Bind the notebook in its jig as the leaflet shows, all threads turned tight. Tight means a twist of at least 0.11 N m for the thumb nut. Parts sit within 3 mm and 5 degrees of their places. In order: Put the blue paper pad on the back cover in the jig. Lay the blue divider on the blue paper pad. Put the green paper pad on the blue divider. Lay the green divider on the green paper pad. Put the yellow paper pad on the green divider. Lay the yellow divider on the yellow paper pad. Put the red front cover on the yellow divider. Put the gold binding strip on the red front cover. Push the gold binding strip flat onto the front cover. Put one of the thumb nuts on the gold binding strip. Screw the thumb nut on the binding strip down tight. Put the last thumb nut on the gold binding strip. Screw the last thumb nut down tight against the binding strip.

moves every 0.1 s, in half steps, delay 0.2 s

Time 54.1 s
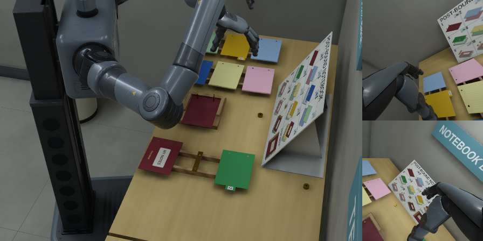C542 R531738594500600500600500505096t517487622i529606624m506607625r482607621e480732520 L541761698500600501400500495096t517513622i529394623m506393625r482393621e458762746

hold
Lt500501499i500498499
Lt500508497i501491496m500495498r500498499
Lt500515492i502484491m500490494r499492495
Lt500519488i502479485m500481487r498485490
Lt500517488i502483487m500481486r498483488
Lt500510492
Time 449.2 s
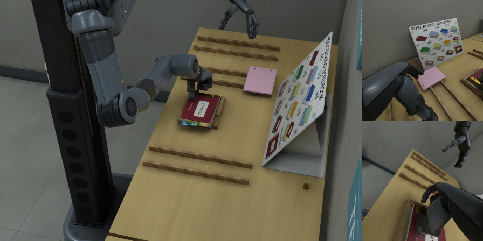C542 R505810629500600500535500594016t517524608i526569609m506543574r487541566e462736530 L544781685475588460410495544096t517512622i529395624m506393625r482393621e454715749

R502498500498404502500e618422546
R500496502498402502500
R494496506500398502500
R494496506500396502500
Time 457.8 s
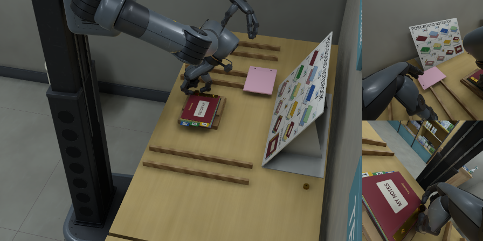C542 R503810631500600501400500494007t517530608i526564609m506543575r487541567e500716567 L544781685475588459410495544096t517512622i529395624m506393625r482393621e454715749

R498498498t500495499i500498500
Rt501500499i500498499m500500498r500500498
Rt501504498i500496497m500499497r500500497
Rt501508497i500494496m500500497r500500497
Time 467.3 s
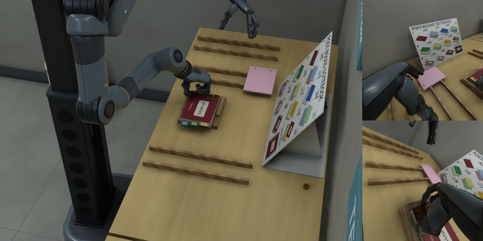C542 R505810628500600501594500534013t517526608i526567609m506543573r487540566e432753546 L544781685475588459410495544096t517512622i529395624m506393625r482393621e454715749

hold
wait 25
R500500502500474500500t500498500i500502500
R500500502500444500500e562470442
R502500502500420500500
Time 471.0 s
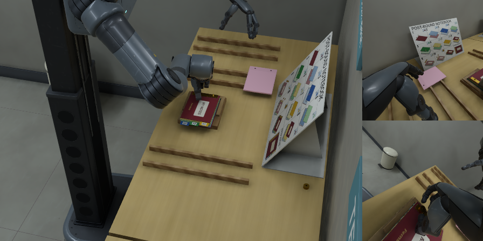C542 R505810631500600500491500600016t517524608i526569609m506544575r487540567e489715535 L544781685475588460410495544096t517512622i529395624m506393625r482393621e454715749

R496496504498428502500
R492496506498416504500
R492498506498402504500
R492498504500396502500e521512587
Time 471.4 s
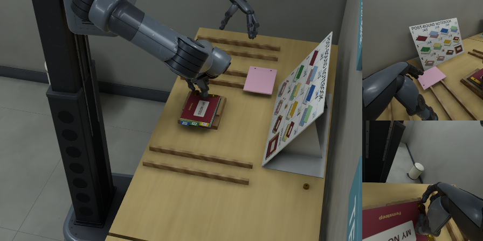C542 R505810631501600500440501580016t517524608i526569609m506544575r487540567e498711547 L544781685475588460410495544096t517512622i529395624m506393625r482393621e454715749

R494498504498398502500e519502589
R496498502498412502500
R496498502498432502500
R498498500498462500500
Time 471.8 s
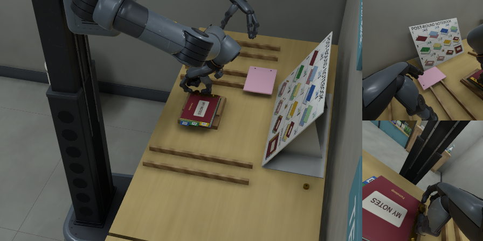C542 R503810631500600501403500525016t517524608i526569609m506544575r487540567e501712561 L544781685475588460410495544096t517512622i529395624m506393625r482393621e454715749

R498500498
hold
R500500500500500500500
hold
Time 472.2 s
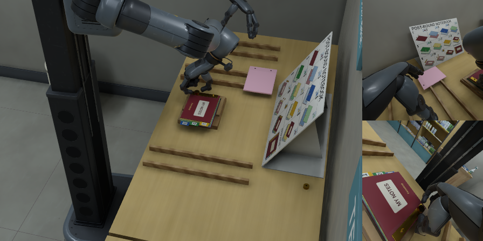C542 R503810631500600500400500493016t517524608i526569609m506544575r487540567e502713569 L544781685475588459410495544096t517512622i529395624m506393625r482393621e454715749

hold
hold
hold
hold
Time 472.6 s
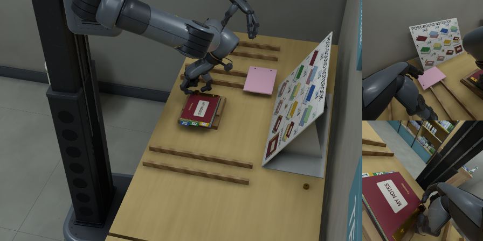C542 R503810632500600500400500493016t517524608i526569609m506544575r487540567e502713569 L544781685475588459410495544096t517512622i529395624m506393625r482393621e454715749

hold
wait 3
R498502498t500502500i500498500
R498504496t500502499
Rt500502500
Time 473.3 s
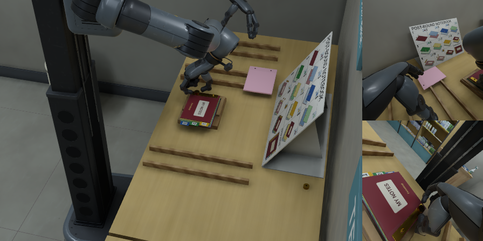C542 R503810631500600500400500493016t517524608i526569609m506544575r487540567e502713569 L544781685475588459410495544096t517512622i529395624m506393625r482393621e454715749

Rt500507500i499495500
Rt500509500
Rt500503500i499495500
Rt500496500i499495500
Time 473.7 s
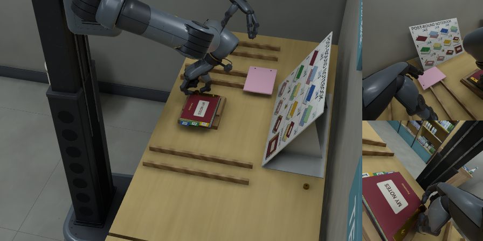C542 R503810631500600500400500493009t517529608i526565609m506544575r487540567e501713569 L544781685475588459410495544096t517512622i529395624m506393625r482393621e454715749

Rt501497499i500499499
Rt501503498i500496498m500500498r500500498
Rt501509497i499493496m500500497r500500497
Rt501511496i499491496
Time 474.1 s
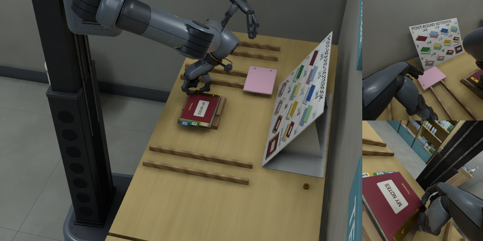C542 R503810631499600500400500493008t517528608i525560609m506544575r487540567e501713569 L544781685475588459410495544096t517512622i529395624m506393625r482393621e454715749

R500500500500504500500t501511496i499491496m500500497r500500497e502494500
R500500500500526500500m500500497r500500497e501494482
R502500500500552500500i499490495m500500497
R504500502502578500500m500500497r500500497
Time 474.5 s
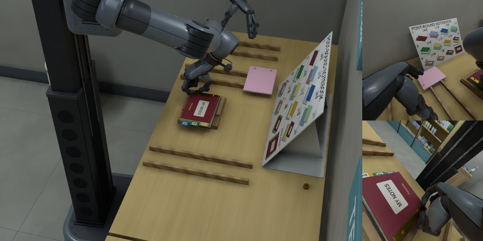C542 R503810631500600500400500495004t517531607i525559608m506544572r487540563e502712569 L544781685475588459410495544096t517512622i529395624m506393625r482393621e454715749

R504502500502596498500m500500497e483498419
R506502498502602498500
R508502498502600498500t504509496i499491495m500500497r500501498e479484423
R508502496502586500500e486478440
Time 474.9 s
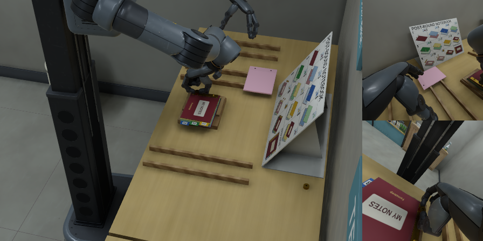C542 R503810631500600500417500556003t515532607i525559608m506544567r487540559e498712551 L544781685475588459410495544096t517512622i529395624m506393625r482393621e454714749

R506502494502572500500t504509497i499491496m500501498r500501498e488480456
R506502494500566498500t504508497i499492496m500501498r500501499e483492459
R502502496500562500500r500501499e456532450
R500502498502562500500t504507497r500501499
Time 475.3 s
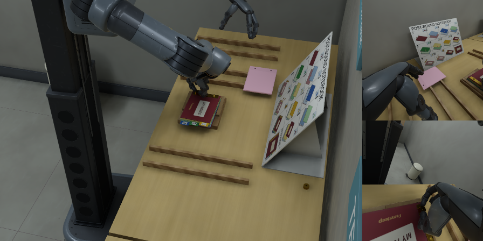C542 R504810631499600500461500592003t515532607i525559608m506544565r487541558e496708542 L544781685475588459410495544096t517512622i529395624m506393625r482393621e454715749

R498502498502562498500
R498504498502568498500
R498504498500582498500t504507497i499493496
R498502498498594498500
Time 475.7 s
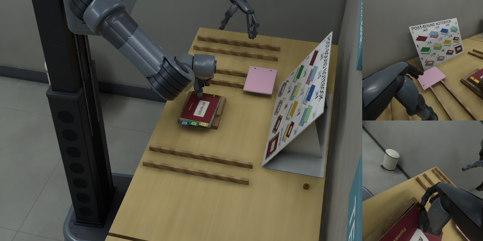C542 R505809630499600501513499599004t516532607i525559608m506545563r486543556e476726529 L544781685475588460410495544096t517512622i529395624m506393625r482393621e454715749

R496502496498600498500
R498502494500598498500t503504499i500496498
R498502494500582498500t501501500i500499500
R498502496498560498500t500499500i500501500
